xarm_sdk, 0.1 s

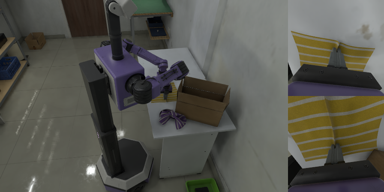R 438 44 14, 1 0 -100, 91 -42 1, 3. L 516 210 13, 1 0 -100, 91 -42 0, 2. Base. Camera -276 -878 1102, 36 64 -68, 87 -49 -1
right.set_servo_cartesian([438.3, 43.6, 13.5, 179.6, -0.3, 65.2])
right.set_gripper_position(25)
left.set_servo_cartesian([515.7, 210.3, 13.5, 179.8, -0.3, 65.2])
left.set_gripper_position(21)
base.move(0.0, 0.0, 0.0)

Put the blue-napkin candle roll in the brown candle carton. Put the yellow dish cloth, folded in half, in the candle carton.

right.set_servo_cartesian([437.8, 44.9, 13.4, 179.8, -0.2, 65.2])
right.set_gripper_position(45)
left.set_servo_cartesian([515.4, 212.6, 13.3, 179.8, -0.2, 65.2])
left.set_gripper_position(0)
